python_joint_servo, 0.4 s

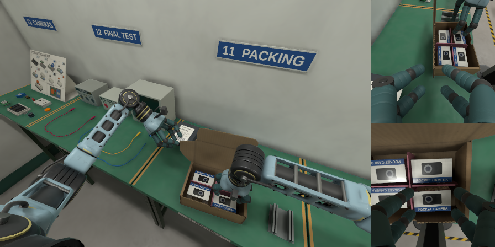R joints 70 29 -86 113 -117 89 -5, 405 -39 108, 15 2 -99, -3 -100 -2, 56, tips 19 -35 131, 19 38 131, -19 36 131, -19 -36 131. L joints 32 38 -15 89 -90 96 -155, 500 195 186, 0 -74 -67, -100 -1 1, 24, tips 19 20 131, 19 -20 131, -19 -20 131, -19 20 131. Torso joints 728. Base. Camera 134 28 634, 70 23 -67, 32 -95 0
right.servo_j([1.215, 0.504, -1.506, 1.975, -2.047, 1.553, -0.086])
right.gripper.move(0.056)
right.move_thumb(0.019, -0.035, 0.131)
right.move_index(0.019, 0.038, 0.131)
right.move_middle(-0.019, 0.036, 0.131)
right.move_ring(-0.019, -0.036, 0.131)
left.servo_j([0.552, 0.664, -0.255, 1.560, -1.563, 1.672, -2.708])
left.gripper.move(0.024)
left.move_thumb(0.019, 0.020, 0.131)
left.move_index(0.019, -0.020, 0.131)
left.move_middle(-0.019, -0.020, 0.131)
left.move_ring(-0.019, 0.020, 0.131)
torso.move(0.728)
base.move(0.000, 0.000, 0.000)

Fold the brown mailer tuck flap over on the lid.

right.servo_j([1.203, 0.787, -1.221, 2.047, -1.628, 1.551, 0.012])
right.gripper.move(0.028)
right.move_thumb(0.019, -0.023, 0.131)
right.move_index(0.019, 0.022, 0.131)
right.move_middle(-0.019, 0.021, 0.131)
right.move_ring(-0.019, -0.021, 0.131)
left.move_ring(-0.019, 0.020, 0.130)
